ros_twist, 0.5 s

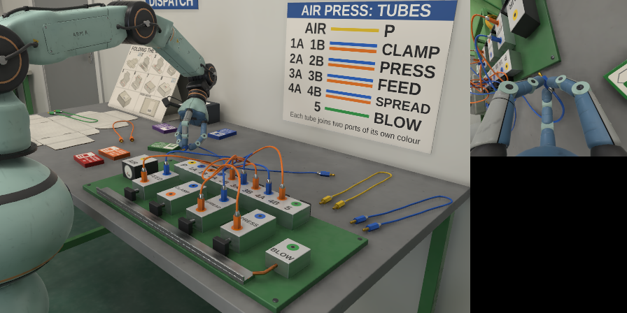R 486 -31 35, -68 -27 -69, 64 26 -73, 11, tips 0 -17 147, 10 0 144, -13 4 147. Base. Camera -382 -778 406, 78 52 -34, 55 -83 0

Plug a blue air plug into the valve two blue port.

twist: {linear: {x: 0.000, y: 0.000, z: 0.000}, angular: {x: 0.00, y: 0.00, z: 0.00}}
gripper: {position: 0.000}
thumb: {thumb_x: 0.000, thumb_y: 0.000, thumb_z: 0.000}
index: {index_x: 0.003, index_y: 0.005, index_z: 0.004}
middle: {middle_x: 0.000, middle_y: 0.000, middle_z: 0.000}
cmd_vel: {linear: {x: 0.000, y: 0.000}, angular: {z: 0.000}}
